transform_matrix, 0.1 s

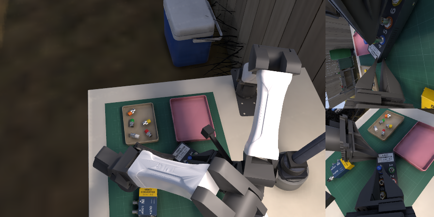R 270 -26 888, 59 -40 -70, -57 -82 -1, 12. L 324 -44 854, -39 -67 -63, 31 55 -78, 13. Camera 364 369 1719, -2 -56 -83, -100 4 0
right matrix: 0.577 -0.568 0.588 0.270 -0.405 -0.823 -0.398 -0.026 0.710 -0.009 -0.705 0.888; gripper: 0.012
left matrix: -0.867 0.314 -0.386 0.324 0.498 0.547 -0.673 -0.044 0.000 -0.776 -0.631 0.854; gripper: 0.013

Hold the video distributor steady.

right matrix: 0.577 -0.568 0.588 0.270 -0.405 -0.823 -0.398 -0.025 0.710 -0.009 -0.705 0.888; gripper: 0.008
